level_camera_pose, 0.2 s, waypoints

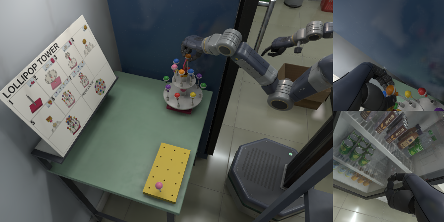R 581 797 1022, 11 98 17, -85 0 53, 0, tips 33 78 95, 29 110 122, 6 40 64, -10 37 59, -22 38 55. L 84 611 792, -33 93 17, 56 34 -76, 16, tips 16 -31 124, 24 -62 126, 6 -60 125, -10 -43 56, -22 -42 51. Base. Camera 1652, -1 78 63, 100 1 0
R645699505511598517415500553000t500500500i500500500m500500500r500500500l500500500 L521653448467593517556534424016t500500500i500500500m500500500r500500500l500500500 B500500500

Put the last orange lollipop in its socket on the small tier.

Ri499499500 L520654448467593517556534424001t502486496i498510497m500504498l501500500
